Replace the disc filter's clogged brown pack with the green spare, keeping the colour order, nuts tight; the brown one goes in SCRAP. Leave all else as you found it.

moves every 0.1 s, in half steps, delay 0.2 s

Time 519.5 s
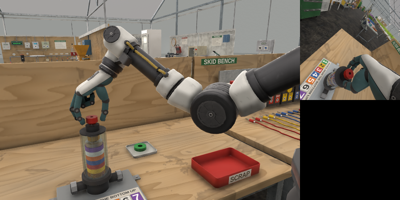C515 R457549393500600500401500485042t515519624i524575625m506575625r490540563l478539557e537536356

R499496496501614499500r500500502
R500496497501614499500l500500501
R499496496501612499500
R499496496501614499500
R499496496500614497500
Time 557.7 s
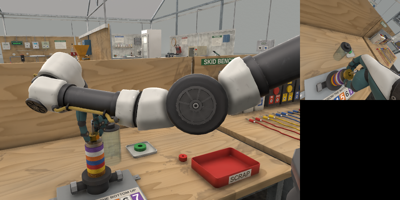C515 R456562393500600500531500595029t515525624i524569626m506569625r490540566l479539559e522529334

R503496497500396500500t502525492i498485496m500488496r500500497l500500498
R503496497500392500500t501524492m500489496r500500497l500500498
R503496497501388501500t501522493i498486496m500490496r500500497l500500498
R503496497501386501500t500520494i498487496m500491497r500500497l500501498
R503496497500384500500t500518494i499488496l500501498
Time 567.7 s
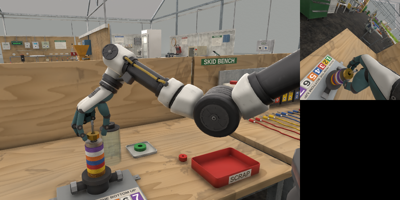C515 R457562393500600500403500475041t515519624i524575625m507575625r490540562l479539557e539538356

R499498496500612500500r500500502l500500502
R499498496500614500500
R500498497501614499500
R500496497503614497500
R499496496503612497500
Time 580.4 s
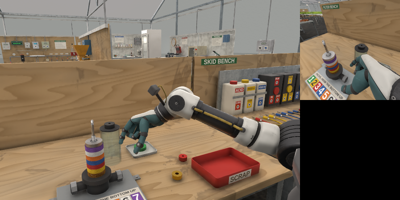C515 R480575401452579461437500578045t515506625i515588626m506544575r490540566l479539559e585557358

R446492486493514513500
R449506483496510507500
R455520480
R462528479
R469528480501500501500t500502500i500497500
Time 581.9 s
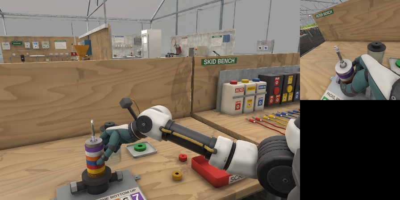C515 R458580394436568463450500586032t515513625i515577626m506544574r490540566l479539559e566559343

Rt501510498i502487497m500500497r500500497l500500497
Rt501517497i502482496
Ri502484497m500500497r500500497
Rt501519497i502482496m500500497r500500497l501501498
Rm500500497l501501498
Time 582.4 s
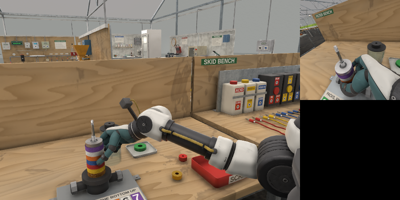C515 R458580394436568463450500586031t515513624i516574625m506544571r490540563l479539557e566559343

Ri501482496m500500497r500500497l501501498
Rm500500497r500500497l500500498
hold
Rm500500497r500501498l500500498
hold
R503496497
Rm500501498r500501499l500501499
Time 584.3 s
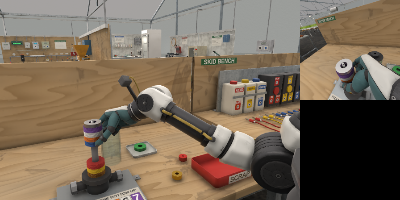C515 R458564394436568463450500587031t515514624i515575625m506545563r490542556l478542551e564558345

hold
hold
hold
R500496497
hold
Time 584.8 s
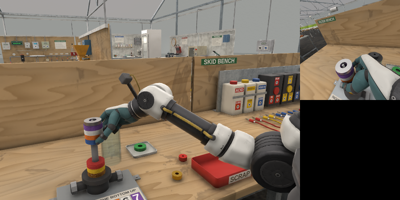C515 R458564394436568463450500586031t515514624i514575625m506545563r490542556l478542551e564558346

R499496496
hold
hold
Rt500517498i503481496r500501499
hold
R503490497
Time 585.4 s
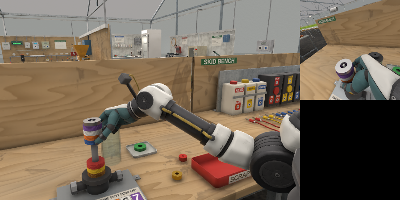C515 R458564394436568463450500586031t515514624i515575625m506545563r490542556l478542551e563558345

R503482497
R501466499t503519497
R500450497
R500436497
R500430497
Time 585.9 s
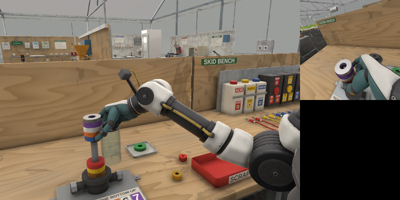C515 R458560394436568463450500586031t513514624i516575625m506545563r490543556l478542551e563558346

R503434500
R506446500
R513462504500502500500
R524476513
R539496526500504500500
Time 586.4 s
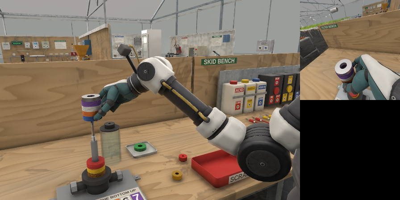C515 R458545394436568463450500587031t514514624i516575625m506545563r490543556l478542551e559555349

R555516536499506501500
R566536544499508501500
R572550550500510500500
R570560548500512500500
R566566544500514500500t503518498i501482496
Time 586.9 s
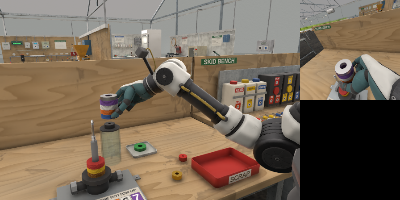C515 R473551405434568467456500590031t514514624i516575625m506545563r490543556l478542551e578556360

R562574540500514500500
R561582539500514500500
R555588536500514500500
R548590531501512499500
R539594526501510499500
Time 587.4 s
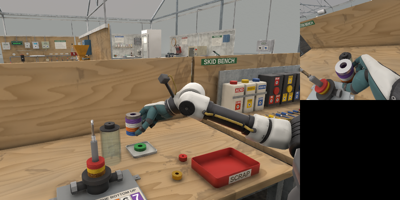C515 R489572417430567475467500594031t515513624i514574625m506545563r490543556l478542551e598555363

R531596520500508500500
R521590513501506501500
R513580507
R506564503500504500500
R503548500
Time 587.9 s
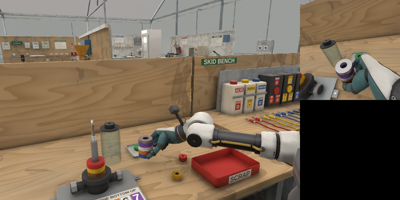C515 R496596423429567480473500596031t515513624i514574625m506545563r490543556l478542551e600557357

R501534499
R500520497
R500508497t500510499i501491499
R500500497t501500500i500499500
Rt500498500i500502500
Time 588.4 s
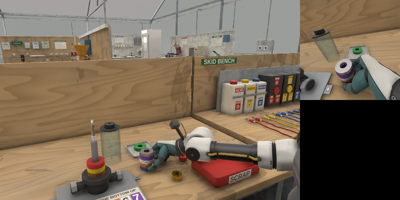C515 R497605423428567481474500597031t515513624i514574625m506545563r490543556l478542551e597559355

Rt500496500i500504500
Rt500491500i500512500m500499503r500499502l500499502
Rt500491500i501512500m500500506r500497503l500499504
Rt500497500i501508500m500500506r500498506l500499503
Ri501502500m500500506r500499504l501498503
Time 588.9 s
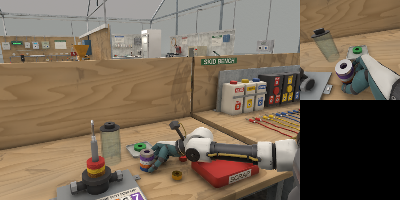C515 R497605423428567481474500597046t515504625i514586626m506544566r490541558l478541553e597559355

Rm500499505l501498503
Rm500499504r500500502l501499503
Rr500500502
Rr500500502l500500502
Rr500500502
Rr500500502
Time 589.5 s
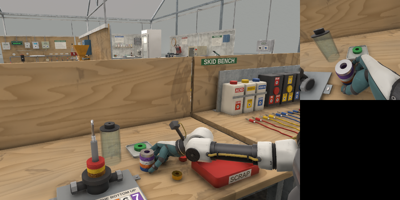C515 R497605423428567481474500597046t515505625i515588626m506543574r490540565l478539559e597559355

hold
R508488500r500500501
R520478503
R535462507
R547450510
R548434506
R540426497500498500500
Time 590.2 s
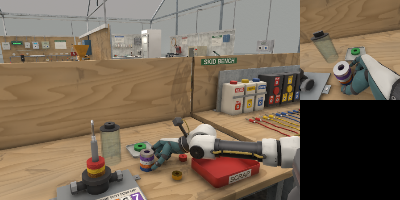C515 R502600425429567481474500597046t515505625i515588626m506543574r490540566l478539559e606556359

R514426483500496500500
R486432472500494500500
R454442456500494500500
R430452446500494500500
R413464440500494500500
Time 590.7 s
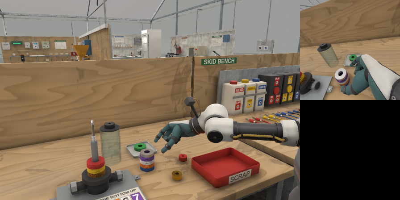C515 R506583421429567479472500596046t515505625i515588626m506543574r490540566l478539559e615550364

R407476440
R403484441500496500500
R403494441500494500500
R406502447
R411512450
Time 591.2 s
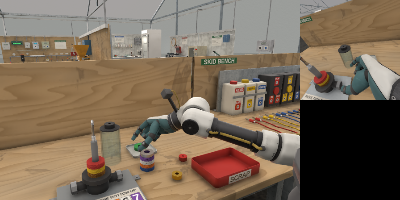C515 R483576406430567476468500595046t515505625i515588626m506543574r490540566l478539559e588562348

R427522460501498499500
R441530471
R455532480
R465528484t500504500i500496500
R475522489
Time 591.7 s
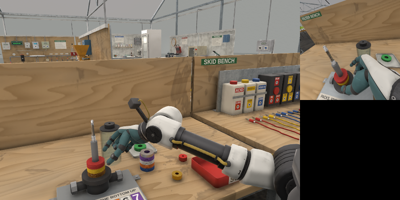C515 R463582395431568474465500594046t515505625i515588626m506543574r490540566l478539559e569562337

R484512493
R494506494t500505500i500495500
Rt500499500i500500499
Rt500499500i500501500
Rt500504500i500494500
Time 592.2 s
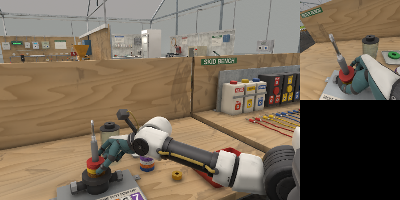C515 R458587394431568475465500594039t515510625i515584626m506543574r490540566l478539559e565561335

Rt500511500i500487500
Rt500511500
R500496497t500499500i500499500
Rt501505499i501494499r500500499
Rt501512498i502487498m500500497r500500497l501501498
Rt501517497i502482496l501501497
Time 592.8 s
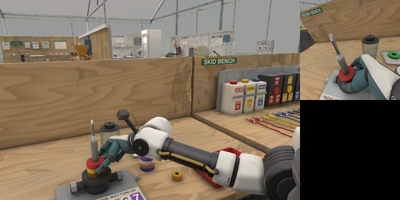C515 R458587394431568475466500594031t515514625i515577626m506543574r490540566l478539559e565561335

Ri502483497m500500497r500500497
Rt501518497i502481496m500500497r500500497l501500498
Rm500500497r500500497l501500498
Rm500500497r500500497l500500498
hold
R501488499m500500497r500501497l500500498
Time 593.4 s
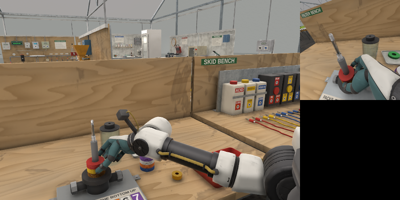C515 R458587394431568475466500594029t515515624i516576625m506543569r490540561l479539555e565561335

R501478499
R501462499
R500448497m500501498r500501499l500501499
R500440497
R500438497
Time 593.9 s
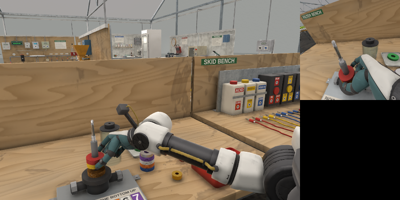C515 R458581394431568475466500594030t515515624i516576625m506544564r490541557l479540552e565561336

R501438499m500501499r499501499l500501499
R501438499
R500436497
R500436497
R500442497
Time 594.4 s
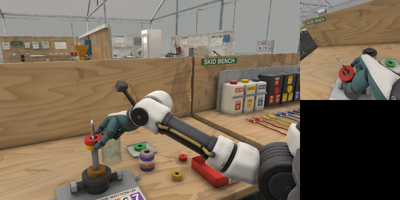C515 R458565394431568475466500594030t515515624i516576625m506545563r490542556l478541551e562559337

R501452499
R501466499
R501478496
R500486497
R500492497
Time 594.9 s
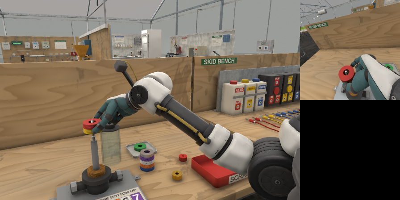C515 R458555394431568475466500594030t515515624i516576625m506545563r490542556l478541551e559558339

hold
hold
R501488496
R501476496
R500460497
R501454499
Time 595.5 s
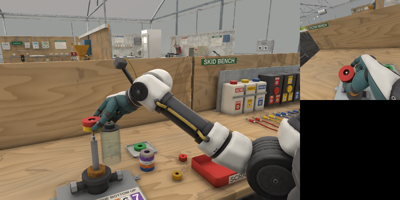C515 R458552394431568475466500594030t515515624i516576625m506545563r490542556l478541551e558557339

R507458501
R514468509
R530484521
R544496536
R562514551499498501500
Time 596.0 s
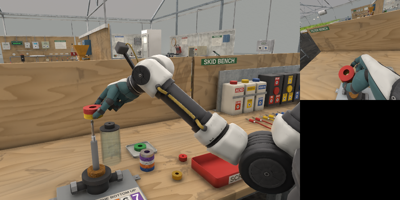C515 R460544395431568475466500594030t515515624i516576625m506545563r490542556l478541551e556556342

R573522560
R577532564500498500500
R579536565501496501500
R577542564
R577544564500498500500
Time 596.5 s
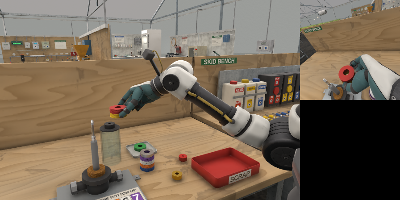C515 R479552413431567473464500593030t515515624i516576625m506545563r490542556l478541551e585554365

R576548563500496500500
R575550564
R575552564501498499500
R573554563501498499500
R573558563500496500500
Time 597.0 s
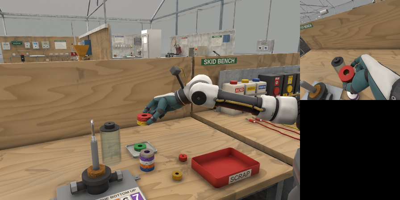C515 R497564428432567471461500592030t515515624i516576625m506545563r490542556l478541551e608543377

R572560561
R569562558
R566566556501498499500
R562572551t502518497r500501499
R555572547
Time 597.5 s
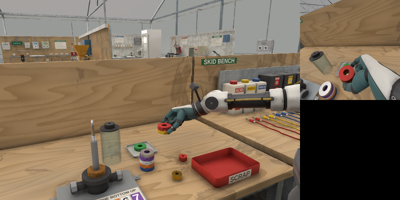C515 R518582447433567469459500591030t515515624i516576625m506545563r490542556l478541551e618531384

R541570533
R525566520
R513554507
R503542500
R499526496
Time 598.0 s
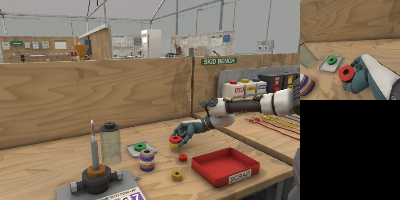C515 R528601456433567469458500591030t516515624i516576625m506545563r490543556l478541551e607535385

R499514496500498500500t502514498i501486498
R501504496t500505500i500495500
R500498497t500499500i500501500
Rt499497500i500503500
Rt499495500i500505500
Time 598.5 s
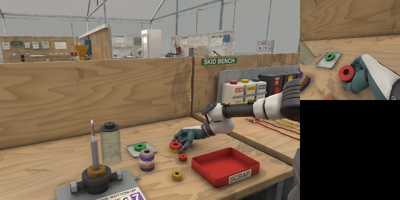C515 R528606456433567469457500590032t516514624i515577626m506545563r490543556l478541551e602536385

Rt499490500i500511500m500499505r500498504l500500503
Rt499490500i500509500m500499506r500499503l500499503
Rt499492500m500500506r500498506l501498506
Rm500500506r500499504l501499503
Rt499498499m500499505l500500503
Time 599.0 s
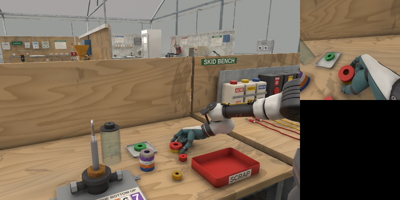C515 R528606456433567468457500590048t515503625i515588626m506544569r490541560l478540555e602537385

Rm500499504r500500502l500500502
Rt500501500r500500502
Rt500503500r500500502
R500494497t500507501i500497500r500500503l501499502
R508488500t500505500i500496500r500500502l501500501
R517478503t500510500i500490500m500500498r500500499l501500499
